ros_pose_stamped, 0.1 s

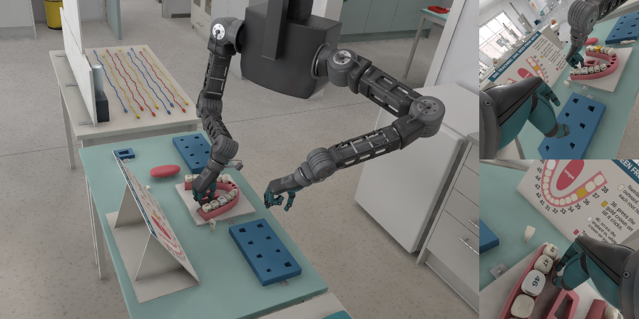R 425 -9 42, -10 2 -99, 96 -26 -10, 4, tips 15 33 124, 16 60 125, 7 44 75, -10 41 66. L 414 272 174, 1 0 -100, -51 86 -1, 29, tips 15 -16 125, 15 -76 126, 7 -44 75, -10 -40 66. Base. Camera 1443 750 1082, -71 -44 -55, -58 81 9
right_pose: {position: {x: 0.4248, y: -0.0090, z: 0.0421}, orientation: {x: -0.791, y: -0.609, z: 0.032, w: 0.040}}
right_gripper: {position: 0.0040}
right_thumb: {thumb_x: 0.0145, thumb_y: 0.0332, thumb_z: 0.1242}
right_index: {index_x: 0.0156, index_y: 0.0604, index_z: 0.1254}
right_middle: {middle_x: 0.0066, middle_y: 0.0441, middle_z: 0.0746}
right_ring: {ring_x: -0.0101, ring_y: 0.0405, ring_z: 0.0658}
left_pose: {position: {x: 0.4141, y: 0.2717, z: 0.1739}, orientation: {x: -0.264, y: 0.965, z: -0.002, w: 0.002}}
left_gripper: {position: 0.0287}
left_thumb: {thumb_x: 0.0147, thumb_y: -0.0163, thumb_z: 0.1246}
left_index: {index_x: 0.0149, index_y: -0.0765, index_z: 0.1255}
left_middle: {middle_x: 0.0066, middle_y: -0.0436, middle_z: 0.0746}
left_ring: {ring_x: -0.0099, ring_y: -0.0404, ring_z: 0.0662}
base: {forward: 0.0000, left: 0.0000, turn_left: 0.000}

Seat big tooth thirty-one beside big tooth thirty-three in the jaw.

right_pose: {position: {x: 0.4306, y: -0.0106, z: 0.0420}, orientation: {x: -0.792, y: -0.609, z: 0.032, w: 0.039}}
right_gripper: {position: 0.0042}
right_thumb: {thumb_x: 0.0145, thumb_y: 0.0334, thumb_z: 0.1241}
right_index: {index_x: 0.0159, index_y: 0.0609, index_z: 0.1258}
right_middle: {middle_x: 0.0066, middle_y: 0.0435, middle_z: 0.0739}
right_ring: {ring_x: -0.0100, ring_y: 0.0406, ring_z: 0.0655}
left_pose: {position: {x: 0.4142, y: 0.2717, z: 0.1740}, orientation: {x: -0.264, y: 0.965, z: -0.002, w: 0.002}}
left_gripper: {position: 0.0288}
left_thumb: {thumb_x: 0.0148, thumb_y: -0.0164, thumb_z: 0.1246}
left_index: {index_x: 0.0149, index_y: -0.0763, index_z: 0.1255}
left_middle: {middle_x: 0.0066, middle_y: -0.0436, middle_z: 0.0747}
left_ring: {ring_x: -0.0099, ring_y: -0.0399, ring_z: 0.0654}
